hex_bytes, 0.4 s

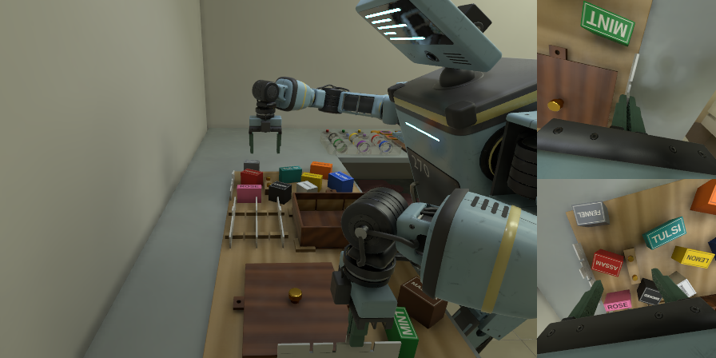R -7 357 1121, 0 100 1, 100 0 4, 84. L 143 418 369, -1 100 0, 4 0 -100, 3. Base. Camera 511, 1 39 92, 100 -2 0

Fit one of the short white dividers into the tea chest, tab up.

7FD3E69AD80E801802CAF8485B95537FE7FC611FFE800800800
